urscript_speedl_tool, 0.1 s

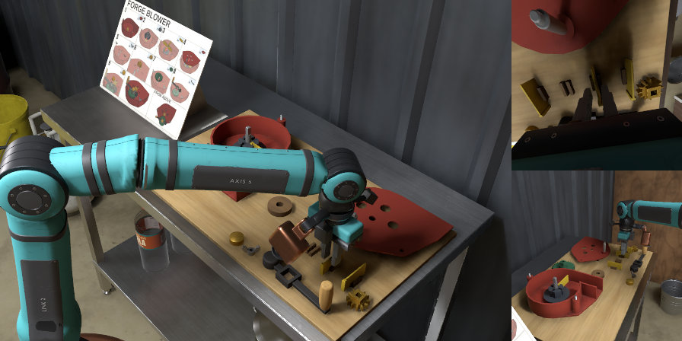R 158 909 832, 0 100 0, 68 0 -73, 18. Base. Camera 959, 0 63 78, 100 0 0

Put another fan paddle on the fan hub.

speedl(in_tool([0.001, 0.001, 0.007, 0.00, 0.00, 0.00]), a=5)
rq_move(213)
set_base([0.000, 0.000, 0.00])
